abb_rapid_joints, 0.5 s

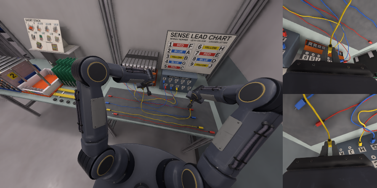R joints -3 37 -12 99 -58 23 65, 582 -299 97, 45 -19 -87, 40 92 0, 12. L joints -18 39 5 93 -61 49 83, 576 113 167, 44 21 -87, -42 91 1, 12. Torso joints 531. Base. Camera 49 15 717, 63 13 -77, 20 -98 0
T_ROB_R: MoveAbsJ [-3.4,37.0,-11.9,98.7,-58.1,23.2,64.6], vmax, fine, tool0;
T_ROB_R: g_MoveTo 11.8;
T_ROB_L: MoveAbsJ [-18.0,39.3,4.7,93.0,-60.6,49.5,83.3], vmax, fine, tool0;
T_ROB_L: g_MoveTo 11.7;
Set_torso [530.6];
Set_base [0.0,0.0,0.0];

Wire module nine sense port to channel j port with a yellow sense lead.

T_ROB_R: MoveAbsJ [7.7,47.7,4.6,83.2,-52.7,25.1,36.9], vmax, fine, tool0;
T_ROB_R: g_MoveTo 0.0;
T_ROB_L: MoveAbsJ [-11.7,52.0,12.8,75.9,-60.2,45.2,58.6], vmax, fine, tool0;
T_ROB_L: g_MoveTo 0.0;
Set_base [-0.1,0.0,0.0];
